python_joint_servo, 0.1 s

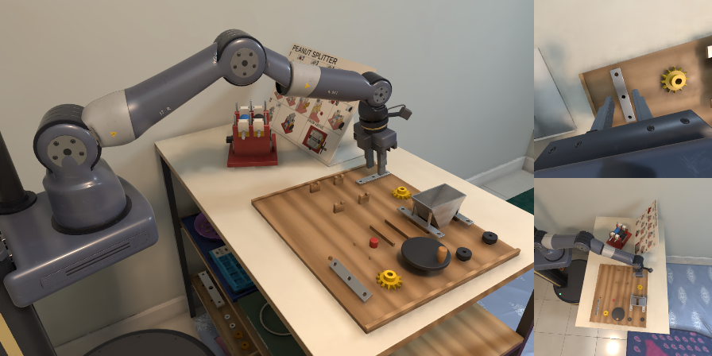R joints 22 76 28 2 66 -11, 717 -255 894, 17 -4 -98, -20 -98 0, 34. Torso joints 550. Base. Camera -96 -793 1423, 54 67 -51, 76 -65 -3
arm.servo_j([0.380, 1.323, 0.489, 0.034, 1.153, -0.189])
arm.gripper.move(0.034)
torso.move(0.550)
base.move(0.000, 0.000, 0.000)

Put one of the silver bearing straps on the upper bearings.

arm.servo_j([0.382, 1.332, 0.492, 0.043, 1.139, -0.194])
